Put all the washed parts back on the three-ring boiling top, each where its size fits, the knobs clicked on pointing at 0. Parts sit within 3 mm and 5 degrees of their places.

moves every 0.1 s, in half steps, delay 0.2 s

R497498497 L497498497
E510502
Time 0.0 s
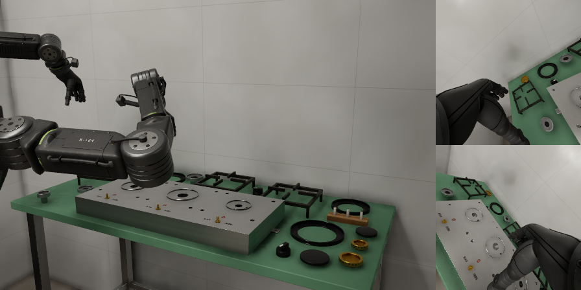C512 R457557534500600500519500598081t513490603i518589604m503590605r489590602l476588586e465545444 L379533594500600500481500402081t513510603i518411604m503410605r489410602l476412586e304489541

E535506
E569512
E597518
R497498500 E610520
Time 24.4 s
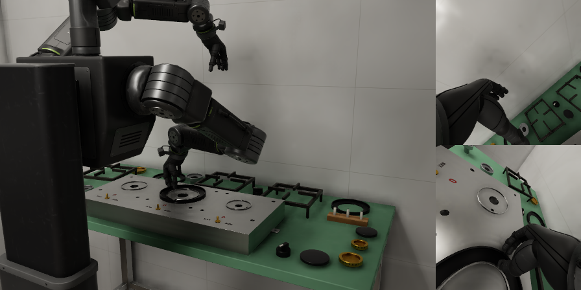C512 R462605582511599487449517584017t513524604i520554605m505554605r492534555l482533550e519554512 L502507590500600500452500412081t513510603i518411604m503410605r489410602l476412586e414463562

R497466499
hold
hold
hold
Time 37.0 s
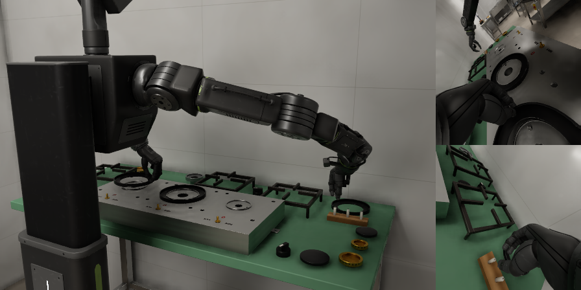C512 R593603547500600500498500600018t513524604i520555605m505555605r492534555l482533550e544531479 L442601585493600502405493532000t513464603i520456605m505456604r492464547l482465543e363523621

L497522499
L497518499
L497512499
hold
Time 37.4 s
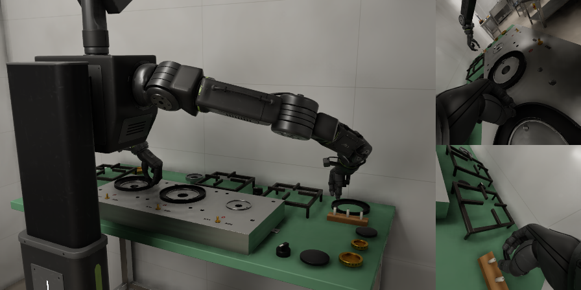C512 R593603547500600500498500600018t513524604i520555605m505555605r492534555l482533550e544531479 L442605584493600502406493532000t513464603i520456605m505456604r492464547l482465543e364526620

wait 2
L497500499t502472484i497515493m499513493
L497498499t500490496i499505498m499505498
Lt500501500i501500500m501500500
Lt501501500i502499500m501499500
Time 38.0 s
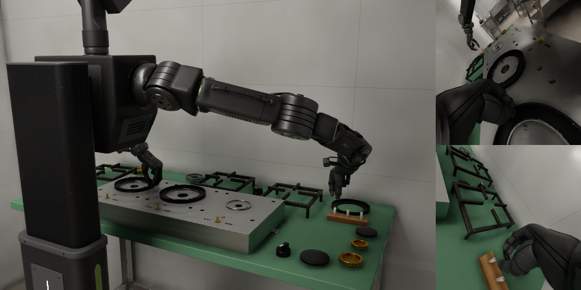C512 R593603547500600500498500600018t513524604i520555605m505555605r492534555l482533550e544531479 L442606584493600502405493532000t513464603i519456605m505456604r492464547l482465543e364527620

Lt501501500i501498500m501498500
Lt500501500i500498500m500497500
Lt500505500i500494500m500494500r500501501l500500501
Lt500509500i500493500m500492500r500501504l500501503
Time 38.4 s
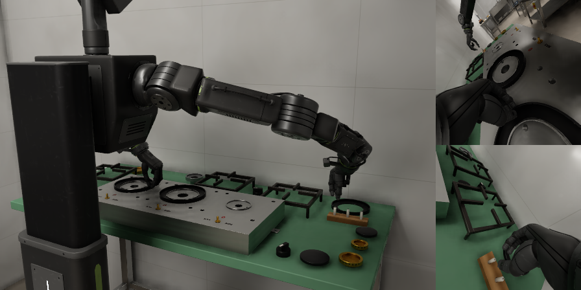C512 R593603547500600500498500600018t513524604i520555605m505555605r492534555l482533550e544531479 L442606585493600502406493532001t513467604i520453605m505454605r492464547l482465543e364526620

Lt500507500r500501503
Lr500501506l501501504
R497500499 Ll500500503
R496512500
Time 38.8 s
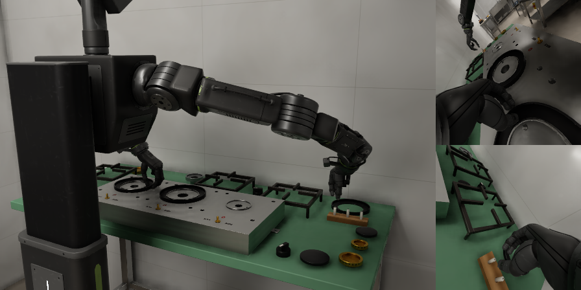C512 R593603547500600500498500600018t513524604i520555605m505555605r492534555l482533550e544531479 L442606585493600502406493532015t513475604i520447605m506447605r492465551l481466546e364526620

R496526500 Lr500500502
R496540500 Ll501501502
R496546500t500503500i500499500m500498500
R497548499t500505500i500496500m500496500
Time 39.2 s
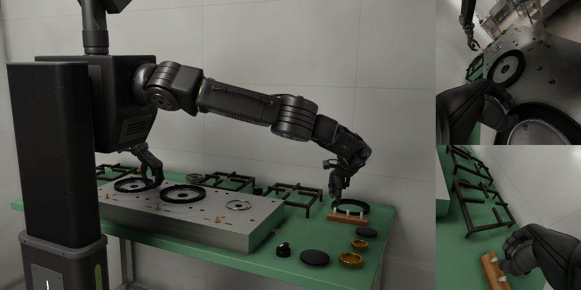C512 R593606547500600500498500600018t513524604i520555605m505555605r492534555l482533550e544532479 L442606584493600502406493532016t513475604i520446605m506446605r492466555l481466548e364526620

R497542499t500505500
R497528499t500505500i500496500m500496500
Rt500504500i500496500m500496500
Rt500504500i500496500m500496500
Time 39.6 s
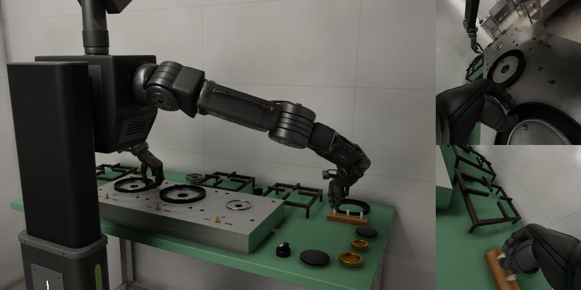C512 R593613547500600500498500600010t513529605i520551605m505551605r492534555l482533550e544537482 L442606585493600502406493532016t513475604i520446605m506446605r492466555l482467550e364526620

Rt500504500i500496500m500496500
Rt500505500i500496500m500496500
Rt499500500
Rt500505498i500499499m500499499r500500499l500500499
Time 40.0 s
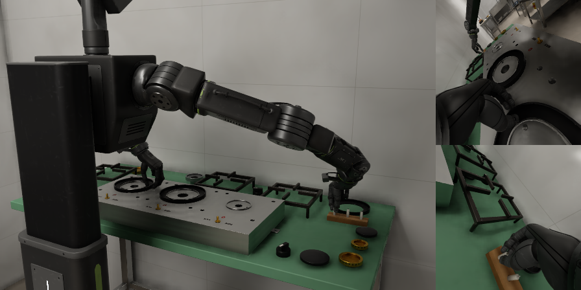C512 R593615547500600500498500600003t513532605i520548605m506547605r492534555l482533550e543538483 L442606584493600502406493532016t513475604i520446605m506446605r492466555l482467550e364526620

Rr500500498l500500498
Rt501508497i500498499m500498499r500500497l501500498
R497498499t500506498m499496499l501500498
Rt500505499i499496499r500501498
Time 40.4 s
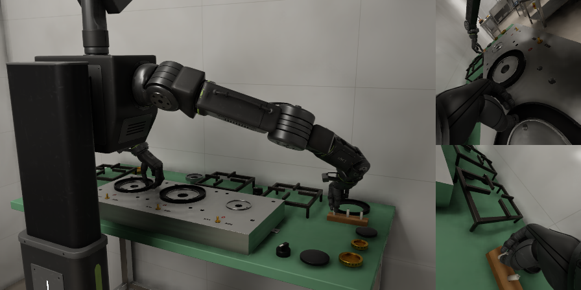C512 R593615547500600500498500600002t513533604i520547605m506547605r492534554l482533549e543538483 L442606585493600502406493532016t513475604i520446605m506446605r492466555l482467550e364526620

hold
hold
Rm500498499r500501499l500501499
hold
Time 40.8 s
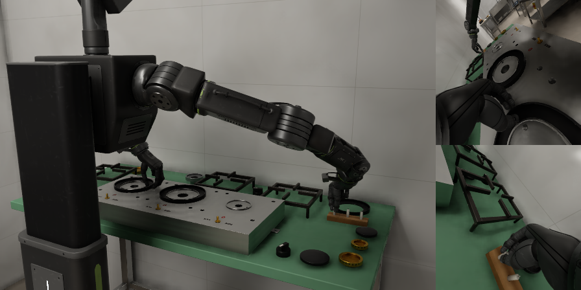C512 R593615547500600500498500600000t513534605i520547605m505545605r492534552l482533547e543538483 L442606584493600502406493532016t513475604i520446605m506446605r492466555l482467550e364526620

hold
R497486499 L499480503499498498500t500507500i500493500m500493500
R497472499 L507464512501494497500t500512500i500488500m500488500
R493458500500496500500 L526460541501482497500t500517500i500483500m500483500
R485448502501490502500 L548472572501470497500t500518500i500482500m500482500
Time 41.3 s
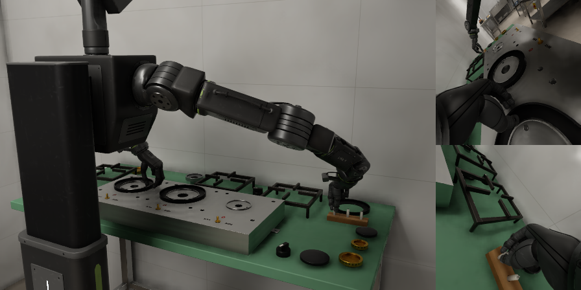C512 R593614548500600500498500600000t513534605i520547605m505545605r492535551l482534547e543538483 L443604585493600502405493531023t513478604i520443605m506443605r492466555l482467550e364526620

R463444507502478503500 L566488598500460496500t500519500i500482500m500482500e533490506
R437444515504468502500 L577500615501456495500t500518499i500484499m500482500e541500507
R409452522505460504500 L583508621501452495500t500513499i500489499
R388462525507456505500 L585510624501450495500i500494499
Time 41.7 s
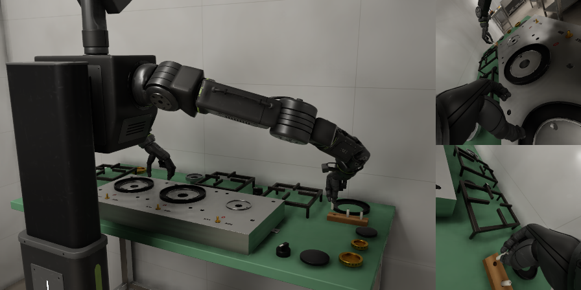C512 R590606548499600501491499600000t513534605i520547605m505545605r492535551l482534547e544534480 L450601596494600501401494516066t513500605i520421606m506421605r492466555l482467550e365523621

R373470529507452505500 L585512624501450495500
R366476528508450507500 L583512625500450493500i500499500
R365482529508448507500 L578512617500454493500e567522496
R366482531510450506500 L569510605500458493500e566520495
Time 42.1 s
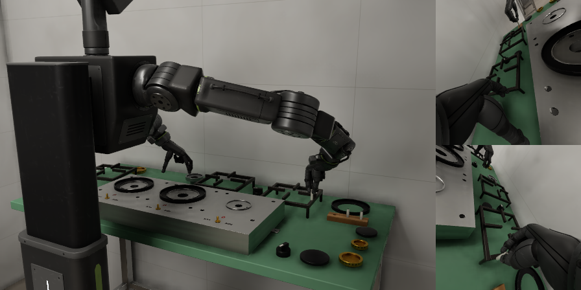C512 R573600552497600503468496595000t513534605i520547605m505545605r492535551l482534547e544529475 L464602616496600500401496490081t513510603i520412605m506412605r492466555l482467550e373525622

R366484531509450504500 L555508584501466495500e559516494
R366484531511450503500 L540506562502474496500
R365484529511450503500 L524502537
R363482530511450503500e504514523
